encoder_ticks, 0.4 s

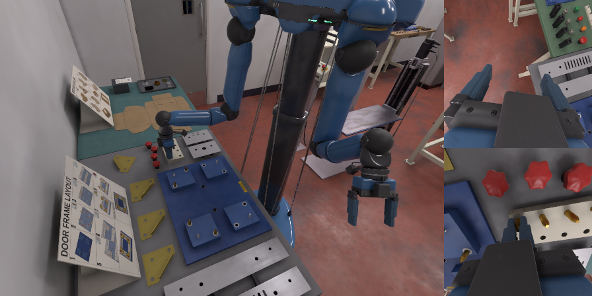R joints 35 -1 100 0 -99 -5, 364 -418 43, 0 0 -100, -50 -86 0, 10. L joints 37 -3 141 1 -103 -1, 394 446 287, 48 34 -81, 57 -82 0, 94. Torso joints 804. Base. Camera 956 311 861, -63 -43 -64, -58 81 3
2450,2034,3187,2047,924,1989,10,2468,2019,3656,2061,879,2031,94,804,0,0,2048

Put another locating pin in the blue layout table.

2437,2033,3277,2046,835,2002,0,2470,2019,3656,2062,879,2031,94,804,0,0,2048
